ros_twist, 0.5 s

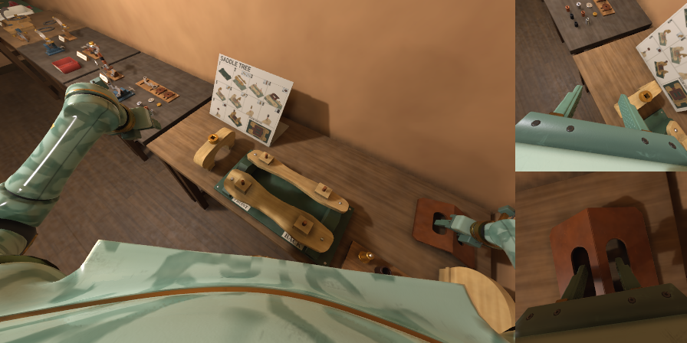R 337 -653 28, 38 -19 -91, -46 -89 0, 51. L 465 404 273, 58 23 -78, 37 -93 0, 66. Base. Camera 96 8 651, 54 6 -84, 11 -99 0

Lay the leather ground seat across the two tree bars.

right_twist: {linear: {x: 0.000, y: 0.005, z: 0.040}, angular: {x: 0.00, y: 0.00, z: 0.02}}
right_gripper: {position: 0.000}
left_twist: {linear: {x: 0.000, y: 0.000, z: 0.000}, angular: {x: 0.00, y: 0.00, z: 0.00}}
left_gripper: {position: 0.066}
cmd_vel: {linear: {x: 0.000, y: 0.000}, angular: {z: 0.000}}
